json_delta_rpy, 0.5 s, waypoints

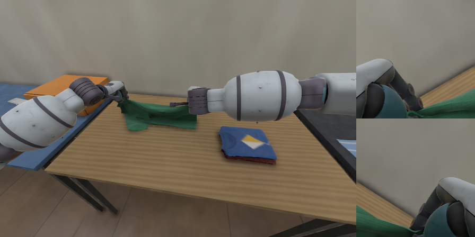R 820 14 943, 41 1 -91, 91 1 41, 0, tips 19 47 153, 28 63 155, 5 62 154. L 819 400 947, 41 3 -91, -91 -6 -41, 0, tips 19 -47 153, 33 -63 155, 5 -63 154. Base. Head 8 40. Camera 238 12 1338, 76 11 -64, 14 -99 0

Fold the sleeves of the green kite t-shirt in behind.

{"right": {"position": {"x": 28.7, "y": 0.0, "z": 44.9}, "rotation": {"roll": -0.2, "pitch": 6.8, "yaw": 0.3}, "thumb": {"thumb_x": 5.4, "thumb_y": 29.5, "thumb_z": -12.1}, "index": {"index_x": 0.9, "index_y": -20.1, "index_z": -9.2}, "middle": {"middle_x": 1.2, "middle_y": -9.7, "middle_z": -4.9}}, "left": {"position": {"x": 29.1, "y": -0.5, "z": 45.5}, "rotation": {"roll": -0.7, "pitch": 6.7, "yaw": 0.0}, "thumb": {"thumb_x": 5.9, "thumb_y": -28.4, "thumb_z": -11.3}, "index": {"index_x": -4.2, "index_y": 19.4, "index_z": -9.1}, "middle": {"middle_x": 1.8, "middle_y": 9.3, "middle_z": -5.0}}, "base": {"forward": -0.1, "left": 0.0, "turn_left": 0.0}}
